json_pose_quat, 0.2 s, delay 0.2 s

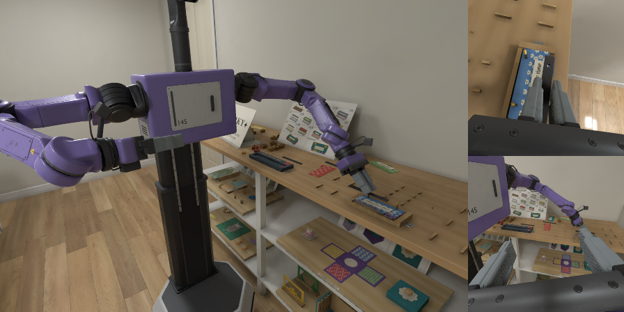R 371 -203 327, -18 98 -7, 95 19 23, 94. L 558 390 81, 71 -1 -71, -1 -100 0, 15. Base. Camera 954 -390 505, -79 51 -35, 56 83 -5
{"right": {"position": [0.371, -0.203, 0.327], "rotation": [0.470, -0.400, -0.612, -0.494], "gripper": 0.094}, "left": {"position": [0.558, 0.390, 0.081], "rotation": [0.002, 0.924, -0.003, 0.382], "gripper": 0.015}, "base": [0.000, 0.000, 0.000]}

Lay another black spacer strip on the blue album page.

{"right": {"position": [0.372, -0.202, 0.327]}, "left": {"position": [0.587, 0.432, 0.080], "gripper": 0.000}}
